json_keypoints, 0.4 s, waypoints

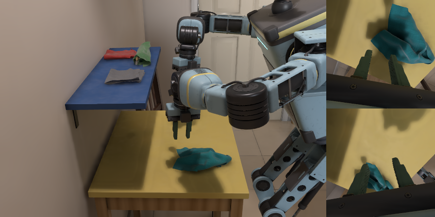R 448 -40 220, 9 8 -99, -76 -64 -12, 46. L 459 212 135, 7 -4 -100, -97 -25 -5, 34. Base. Camera 435 1187 715, 8 -90 -44, -100 -6 -5
{"right": {"points": [437.0, -49.1, 338.7, 473.0, -18.7, 223.6, 423.5, -60.8, 215.6]}, "left": {"points": [451.5, 217.0, 254.4, 433.2, 205.0, 133.3, 485.7, 218.5, 136.2]}, "base": [0.0, 0.0, 0.000]}

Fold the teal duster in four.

{"right": {"points": [439.5, -21.6, 264.1, 472.6, 4.9, 148.1, 419.8, -19.6, 142.2]}, "left": {"points": [460.6, 221.3, 216.4, 439.4, 214.0, 95.4, 493.6, 216.6, 98.0]}, "base": [0.1, 0.0, 0.000]}
